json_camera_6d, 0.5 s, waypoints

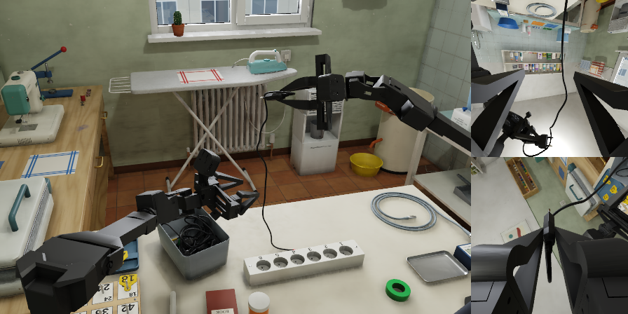R 98 -130 831, -92 1 40, 4 100 7, 13. L 28 73 920, 82 -15 56, -57 -40 72, 64. Camera 789, 1 -87 -48
{"right": {"position": [0.098, -0.130, 0.831], "rotation": [0.399, -0.077, 0.914, 0.038, 0.997, 0.067], "gripper": 0.013}, "left": {"position": [0.028, 0.073, 0.920], "rotation": [-0.115, 0.904, 0.412, -0.565, -0.400, 0.721], "gripper": 0.064}}

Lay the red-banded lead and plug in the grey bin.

{"right": {"position": [0.099, -0.130, 0.831], "rotation": [0.400, -0.077, 0.913, 0.040, 0.997, 0.067], "gripper": 0.004}, "left": {"position": [0.062, 0.077, 0.988], "rotation": [-0.118, 0.903, 0.413, -0.552, -0.405, 0.729], "gripper": 0.050}}
